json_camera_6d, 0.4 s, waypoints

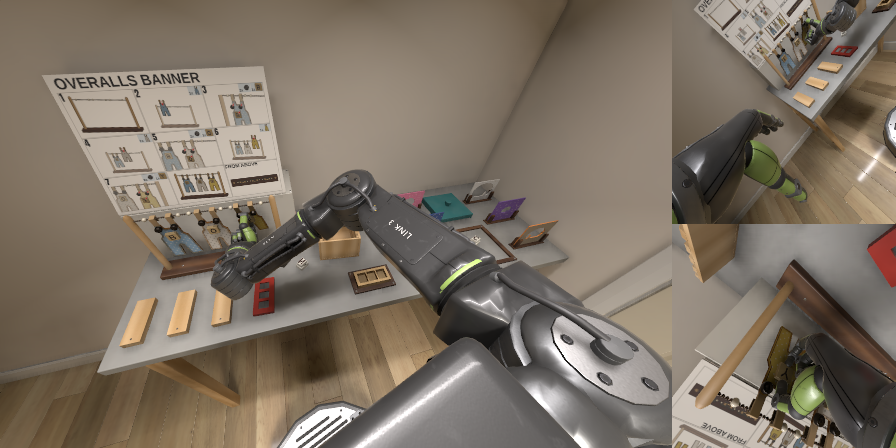R -246 -21 628, -23 -89 39, -8 41 91, 12, tips 17 28 106, 18 66 106, 6 45 62, -10 42 56, -22 41 51. L -569 270 187, 0 71 70, -11 70 -71, 96, tips 15 12 123, 21 -106 124, 4 -106 125, -13 -107 122, -28 -104 102. Base. Head -30 44. Camera 564, 0 -72 -69
{"right": {"position": [-0.246, -0.021, 0.628], "rotation": [0.970, -0.175, 0.168, -0.083, 0.414, 0.906], "gripper": 0.012, "thumb": [0.017, 0.028, 0.106], "index": [0.018, 0.066, 0.106], "middle": [0.006, 0.045, 0.062], "ring": [-0.010, 0.042, 0.056], "little": [-0.022, 0.041, 0.051]}, "left": {"position": [-0.569, 0.270, 0.187], "rotation": [0.994, 0.072, -0.079, -0.107, 0.696, -0.710], "gripper": 0.096, "thumb": [0.015, 0.012, 0.123], "index": [0.021, -0.106, 0.124], "middle": [0.004, -0.106, 0.125], "ring": [-0.013, -0.107, 0.122], "little": [-0.028, -0.104, 0.102]}, "base": [0.000, 0.000, 0.000], "head": [-0.517, 0.767]}

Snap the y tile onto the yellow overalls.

{"right": {"position": [-0.244, -0.012, 0.625], "rotation": [0.971, -0.172, 0.165, -0.082, 0.411, 0.908], "gripper": 0.000, "thumb": [0.018, 0.040, 0.101], "index": [0.019, 0.053, 0.102], "middle": [0.006, 0.045, 0.062], "ring": [-0.010, 0.043, 0.056], "little": [-0.022, 0.041, 0.051]}, "left": {"position": [-0.570, 0.268, 0.189], "rotation": [0.994, 0.071, -0.079, -0.107, 0.694, -0.712], "gripper": 0.096, "thumb": [0.015, 0.012, 0.123], "index": [0.021, -0.106, 0.124], "middle": [0.004, -0.106, 0.125], "ring": [-0.013, -0.107, 0.122], "little": [-0.028, -0.104, 0.102]}, "base": [0.001, 0.000, 0.000], "head": [-0.516, 0.767]}
